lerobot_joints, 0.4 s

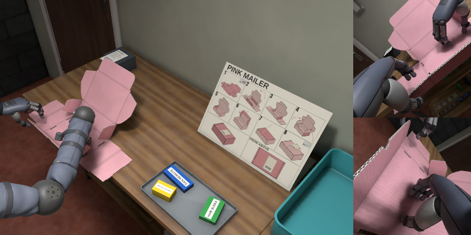R joints 52 17 -52 68 70 -62 -56, 628 -32 798, 22 0 -98, 11 99 2, 46, tips 15 16 124, 21 77 125, 4 77 125, -12 78 122, -27 80 109. L joints 50 55 -80 120 1 -54 78, 535 163 830, 37 -8 -93, -91 20 -38, 47, tips 15 -16 125, 24 -77 126, 6 -78 125, -10 -40 66, -22 -39 60. Torso joints 656. Base. Camera 160 -929 1750, 55 49 -67, 66 -75 0
{"right_j1.pos": 52.3, "right_j2.pos": 17.2, "right_j3.pos": -51.9, "right_j4.pos": 67.8, "right_j5.pos": 70.4, "right_j6.pos": -62.2, "right_j7.pos": -56.4, "right_grip.pos": 48, "right_thumb_x.pos": 14.8, "right_thumb_y.pos": 16.4, "right_thumb_z.pos": 124.1, "right_index_x.pos": 21.0, "right_index_y.pos": 77.1, "right_index_z.pos": 125.3, "right_middle_x.pos": 4.2, "right_middle_y.pos": 77.1, "right_middle_z.pos": 125.2, "right_ring_x.pos": -12.4, "right_ring_y.pos": 78.2, "right_ring_z.pos": 121.6, "right_little_x.pos": -27.5, "right_little_y.pos": 79.6, "right_little_z.pos": 109.3, "left_j1.pos": 50.5, "left_j2.pos": 54.7, "left_j3.pos": -80.4, "left_j4.pos": 119.7, "left_j5.pos": 1.1, "left_j6.pos": -54.3, "left_j7.pos": 77.5, "left_grip.pos": 49, "left_thumb_x.pos": 15.0, "left_thumb_y.pos": -15.9, "left_thumb_z.pos": 124.6, "left_index_x.pos": 23.7, "left_index_y.pos": -77.2, "left_index_z.pos": 125.5, "left_middle_x.pos": 6.4, "left_middle_y.pos": -77.8, "left_middle_z.pos": 125.3, "left_ring_x.pos": -10.0, "left_ring_y.pos": -40.2, "left_ring_z.pos": 66.0, "left_little_x.pos": -21.6, "left_little_y.pos": -39.0, "left_little_z.pos": 59.7, "t1.pos": 656.3, "forward.pos": 0.0, "left.pos": 0.0, "turn_left.pos": 0.0}

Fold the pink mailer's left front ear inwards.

{"right_j1.pos": 51.9, "right_j2.pos": 16.8, "right_j3.pos": -52.2, "right_j4.pos": 66.3, "right_j5.pos": 70.4, "right_j6.pos": -61.8, "right_j7.pos": -57.3, "right_grip.pos": 52, "right_thumb_x.pos": 17.7, "right_thumb_y.pos": 15.6, "right_thumb_z.pos": 125.1, "right_index_x.pos": 21.7, "right_index_y.pos": 82.5, "right_index_z.pos": 125.8, "right_middle_x.pos": 3.4, "right_middle_y.pos": 77.3, "right_middle_z.pos": 125.2, "right_ring_x.pos": -12.4, "right_ring_y.pos": 78.0, "right_ring_z.pos": 121.6, "right_little_x.pos": -27.4, "right_little_y.pos": 79.6, "right_little_z.pos": 109.3, "left_j1.pos": 52.6, "left_j2.pos": 51.7, "left_j3.pos": -78.8, "left_j4.pos": 113.1, "left_j5.pos": -1.7, "left_j6.pos": -47.0, "left_j7.pos": 77.3, "left_grip.pos": 48, "left_thumb_x.pos": 15.1, "left_thumb_y.pos": -15.7, "left_thumb_z.pos": 124.2, "left_index_x.pos": 23.1, "left_index_y.pos": -76.9, "left_index_z.pos": 125.6, "left_middle_x.pos": 6.4, "left_middle_y.pos": -77.4, "left_middle_z.pos": 125.4, "left_ring_x.pos": -10.0, "left_ring_y.pos": -40.2, "left_ring_z.pos": 66.1, "left_little_x.pos": -21.4, "left_little_y.pos": -39.0, "left_little_z.pos": 59.7, "t1.pos": 654.9, "forward.pos": 0.0, "left.pos": 0.0, "turn_left.pos": 0.0}
